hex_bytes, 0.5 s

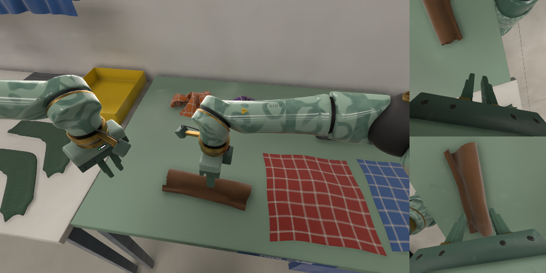R 23 470 284, 1 100 0, 21 0 98, 52. L -228 415 264, 0 100 0, -66 0 -75, 16. Base. Head 8 48. Camera 1409, 0 74 67, 100 0 0

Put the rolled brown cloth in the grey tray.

8DF821910800800800868800800800800800800DA5800800800800800
